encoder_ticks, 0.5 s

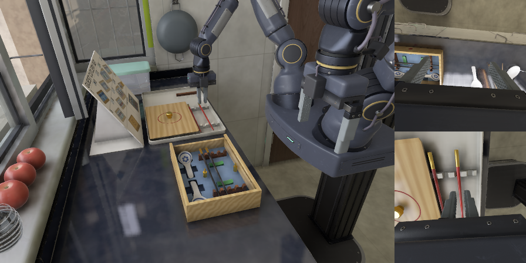R joints 24 25 13 116 -39 42 -73, 392 -300 66, 0 0 -100, -100 0 0, 14. L joints -17 -10 -25 109 -25 79 -3, 311 347 276, 0 0 -100, 0 100 0, 110. Torso joints 524. Base. Camera 639 733 557, -18 -84 -52, -97 23 -4
2323,2335,2193,3365,1600,2524,1221,14,1849,1934,1763,3286,1767,2943,2017,110,524,0,0,2048

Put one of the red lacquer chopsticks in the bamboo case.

2298,2357,2183,3372,1581,2506,1265,14,1849,1935,1763,3286,1768,2943,2017,110,524,0,0,2048
